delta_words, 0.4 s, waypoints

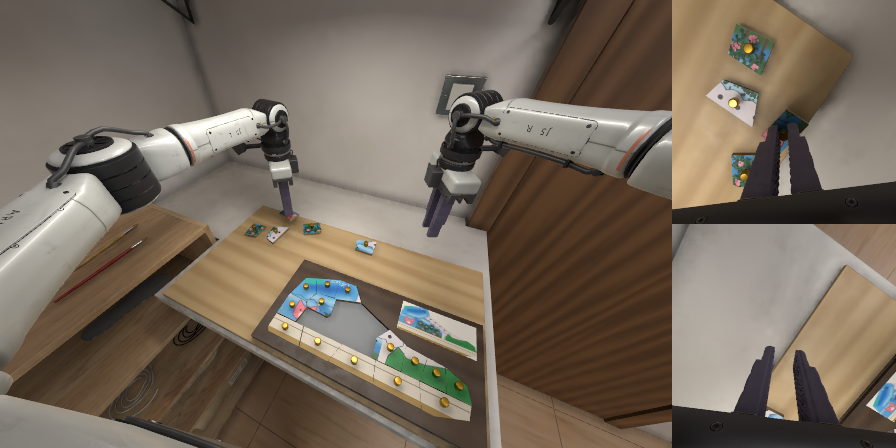R 230 368 399, 0 100 0, 0 0 -100, 24. L -142 409 522, 0 100 1, -27 -1 96, 10. Base. Camera 463, 0 67 75, 100 0 0

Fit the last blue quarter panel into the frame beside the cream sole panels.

R right 0 L right 19 up 23 near 43 cw 22 close 10 B500500500
